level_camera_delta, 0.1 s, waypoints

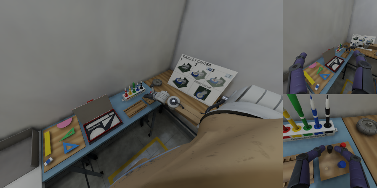R 57 578 554, -33 62 71, 91 0 42, 23, tips 0 -20 146, 0 19 147. L -437 272 -13, 26 7 96, 96 -8 -25, 126, tips 0 75 146, 0 -74 147. Base. Head -37 46. Camera 1499, 0 72 69, 100 0 0

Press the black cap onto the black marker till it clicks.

R499507503499500500493t500505500i500495500 L501500500500500500500 B501500500 E500499
